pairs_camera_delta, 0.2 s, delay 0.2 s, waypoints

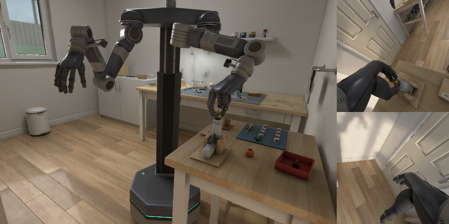R -356 -96 724, -3 96 29, -4 28 -96, 96, tips 15 -12 123, 21 106 124, 4 106 125, -13 107 122, -28 104 102. L 178 3 658, -3 96 28, 92 -9 38, 17, tips 16 -30 124, 25 -62 126, 6 -62 125, -10 -43 56, -22 -42 51. Base. Camera 335, 3 -96 -28

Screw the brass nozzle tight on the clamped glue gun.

R: position x=-1 y=+0 z=+0 rotation rx=-0.1 ry=+0.0 rz=+0.0 | L: position x=+0 y=+0 z=-1 rotation rx=+1.2 ry=-38.4 rz=-11.2 grip=+3 thumb thumb_x=-1 thumb_y=+1 thumb_z=+0 index index_x=-1 index_y=-2 index_z=+0 middle middle_x=+0 middle_y=-3 middle_z=+0 ring ring_x=+0 ring_y=+4 ring_z=+8 little little_x=+1 little_y=+3 little_z=+7 | base forward=-1 left=+0 turn_left=+0.0
